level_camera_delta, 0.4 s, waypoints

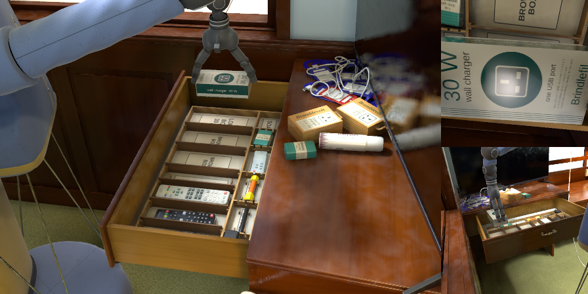R -52 943 1603, 1 100 0, -98 1 18, 152, tips 0 -96 174, 15 92 177, -15 92 177. Base. Camera 1823, -4 61 79, 100 7 0

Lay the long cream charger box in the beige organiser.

R485581512500505500498t500509504i500492503m500494502 B500500500
